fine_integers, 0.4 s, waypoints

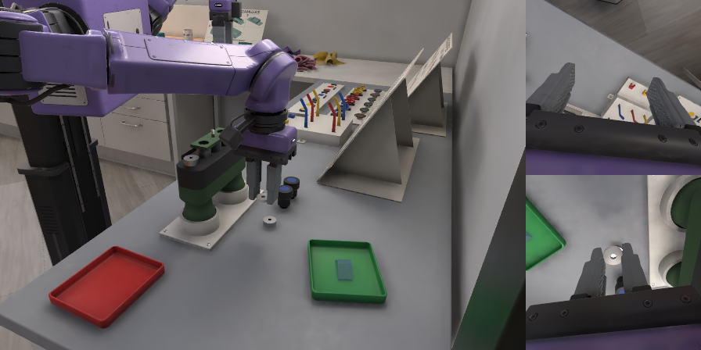R 495 -342 941, -1 0 -100, -95 32 1, 24. L 345 98 1114, 0 0 -100, 0 100 0, 94. Base. Camera 546 -909 1269, -8 89 -46, 99 10 2
49543,-34244,94135,18315,-25432,-45,2403,34472,9831,111355,-1,-31415,4,9400,0,0,0

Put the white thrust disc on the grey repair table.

49438,-34269,86643,18384,-25451,-8,1822,34483,9857,111391,0,-31414,3,9400,0,1,1
